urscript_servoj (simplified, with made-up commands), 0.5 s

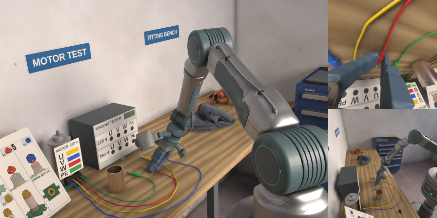R joints 34 58 89 61 36 -84, 643 -260 837, 45 31 -84, -5 94 32, 11. Torso joints 235. Camera -140 625 1498, 59 -74 -33, -80 -60 -6
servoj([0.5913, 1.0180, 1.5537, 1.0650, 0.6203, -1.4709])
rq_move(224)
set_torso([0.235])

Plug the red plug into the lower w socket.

servoj([0.5808, 0.9764, 1.5554, 1.0093, 0.6116, -1.4070])
rq_move(255)
